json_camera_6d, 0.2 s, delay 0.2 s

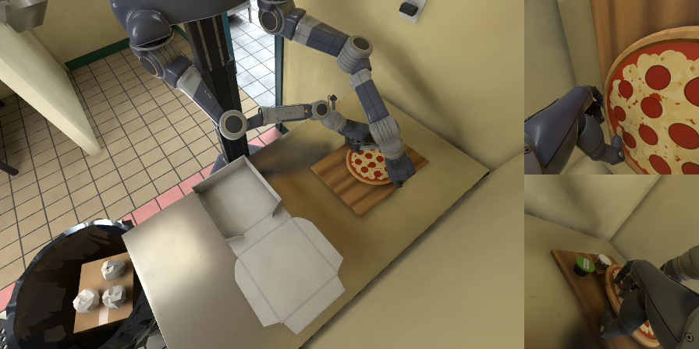R 388 -120 917, 45 56 70, 84 0 -55, 34, tips 15 13 110, 15 80 111, 6 44 74, -10 40 66, -21 39 59. L 489 -17 847, 63 -1 78, -14 -99 9, 33, tips 15 -14 110, 15 -80 110, 6 -43 74, -10 -40 66, -22 -39 59. Base. Camera 1666, -6 -50 -86
{"right": {"position": [0.388, -0.120, 0.917], "rotation": [0.308, -0.830, 0.465, 0.836, 0.004, -0.548], "gripper": 0.034, "thumb": [0.015, 0.013, 0.110], "index": [0.015, 0.080, 0.111], "middle": [0.006, 0.044, 0.074], "ring": [-0.010, 0.040, 0.066], "little": [-0.021, 0.039, 0.059]}, "left": {"position": [0.489, -0.017, 0.847], "rotation": [-0.764, 0.165, 0.624, -0.136, -0.986, 0.095], "gripper": 0.033, "thumb": [0.015, -0.014, 0.110], "index": [0.015, -0.080, 0.110], "middle": [0.006, -0.043, 0.074], "ring": [-0.010, -0.040, 0.066], "little": [-0.022, -0.039, 0.059]}, "base": [0.000, 0.000, 0.000]}

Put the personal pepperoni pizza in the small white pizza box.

{"right": {"position": [0.395, -0.112, 0.913], "rotation": [0.309, -0.830, 0.465, 0.836, 0.004, -0.548], "gripper": 0.034, "thumb": [0.015, 0.014, 0.109], "index": [0.015, 0.080, 0.111], "middle": [0.006, 0.044, 0.074], "ring": [-0.010, 0.040, 0.066], "little": [-0.021, 0.039, 0.060]}, "left": {"position": [0.482, -0.025, 0.853], "rotation": [-0.764, 0.165, 0.624, -0.136, -0.986, 0.094], "gripper": 0.034, "thumb": [0.015, -0.013, 0.110], "index": [0.016, -0.080, 0.111], "middle": [0.006, -0.043, 0.074], "ring": [-0.010, -0.040, 0.067], "little": [-0.021, -0.039, 0.059]}, "base": [0.000, 0.000, 0.000]}
